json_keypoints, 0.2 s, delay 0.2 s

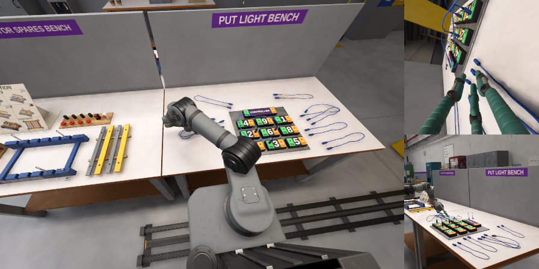R 586 -1 37, 9 -90 -43, -88 13 -46, 29. Base. Head -8 55. Camera 11 159 780, 57 -8 -82, -14 -99 0
{"arm": {"points": [575.9, 106.8, 88.7, 607.8, -4.4, 48.4, 564.7, 2.2, 26.1]}, "base": [0.0, 0.0, 0.000], "head": [-0.140, 0.960]}

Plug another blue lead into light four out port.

{"arm": {"points": [589.0, 62.3, 69.9, 613.0, -50.4, 28.5, 570.5, -40.6, 6.1]}, "base": [0.1, -0.2, 0.000], "head": [-0.142, 0.960]}
